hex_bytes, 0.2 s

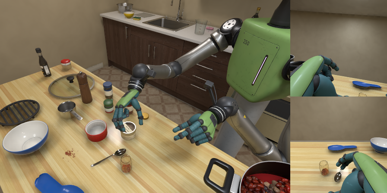R -40 474 434, 25 77 -59, -83 -14 -54, 65, tips 15 7 125, 24 87 126, 6 87 125, -10 40 66, -22 40 59. L 111 411 344, -88 46 -16, 14 55 82, 46, tips 15 -5 125, 16 -89 126, 6 -43 74, -10 -40 66, -22 -39 60. Camera 581, 1 61 79, 100 -2 0

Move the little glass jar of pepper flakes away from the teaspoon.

8878E988E6C48ECABA4ED80080080080080D80080080D800800800800800800800800800800800800800852800800800800800800800800800800800800800800800
